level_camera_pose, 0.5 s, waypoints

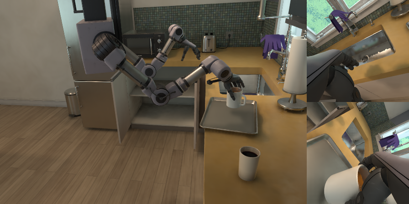R 410 505 1182, 42 91 -4, 36 -12 93, 71, tips 16 6 124, 25 92 125, 5 93 125, -14 86 122, -36 86 110. L 234 403 1608, 0 100 0, -99 0 -16, 96, tips 15 12 123, 26 -105 124, 5 -106 125, -16 -106 122, -40 -102 103. Base. Camera 1528, -2 41 91, 100 6 0
R603626545542591496536488593071t500500500i500500500m500500500r500500500l500500500 L559601652500600500401500484096t500500500i500500500m500500500r500500500l500500500 B500500500

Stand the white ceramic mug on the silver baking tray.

R602634552542591497532488594056t501535494i498479499m500490499r500497500
